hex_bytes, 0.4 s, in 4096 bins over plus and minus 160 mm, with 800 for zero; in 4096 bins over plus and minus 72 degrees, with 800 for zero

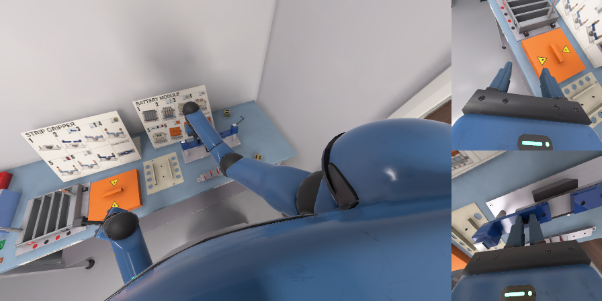R -156 687 528, 0 100 0, 97 0 24, 15. L -457 629 92, -73 67 14, 19 0 98, 59. Base. Camera 809, 0 83 55, 100 0 0

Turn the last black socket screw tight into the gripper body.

800800800800800800FF28008008008008008005F3800800800
